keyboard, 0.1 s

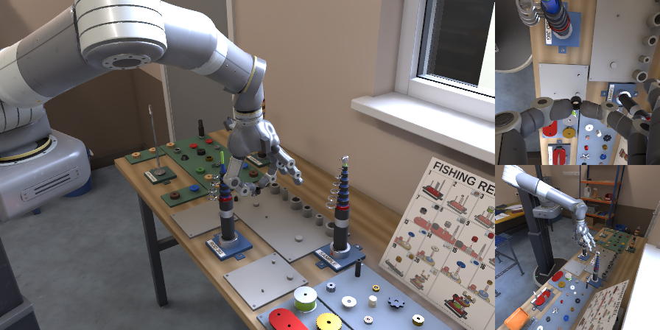R 0 544 924, 7 100 4, 84 -8 53, 9, tips 0 -19 158, 30 99 175, 0 13 160, -30 96 176. Base. Camera 763, -2 46 89, 100 4 0

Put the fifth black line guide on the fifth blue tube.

> a12 r16 w11 e6 x9
